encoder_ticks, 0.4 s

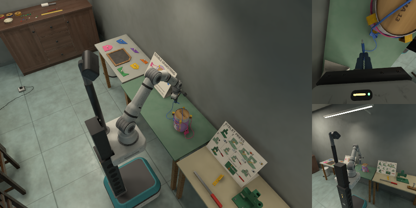R joints -15 42 98 0 40 77, 604 142 192, 0 0 -100, -89 -47 0, 3. Torso joints 611. Base. Camera -224 -936 1718, 33 57 -76, 86 -52 -2
1882,2522,3165,2050,2502,2921,3,611,0,0,2048

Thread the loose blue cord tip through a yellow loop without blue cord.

1980,2426,3262,2047,2502,2935,0,611,0,0,2048
